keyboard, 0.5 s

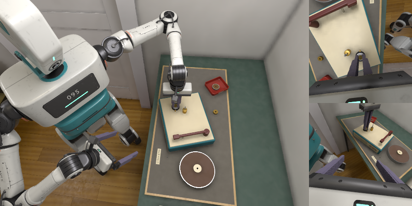R -179 796 263, 49 71 51, 72 0 -69, 128. L 63 862 491, 0 100 0, -100 0 5, 14. Base. Camera 963, -5 86 50, 100 6 0

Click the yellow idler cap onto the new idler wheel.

L> f13 x14
